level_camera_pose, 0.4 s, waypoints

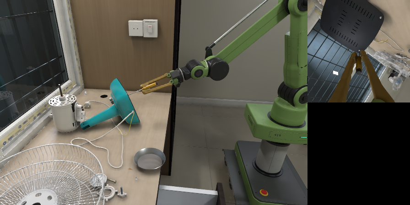R -44 410 927, -93 31 -18, 35 69 -63, 10. Camera 606, 0 46 89, 100 0 0
R489603482407531482535569437010

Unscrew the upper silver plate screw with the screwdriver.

R490603481407531482520503402000
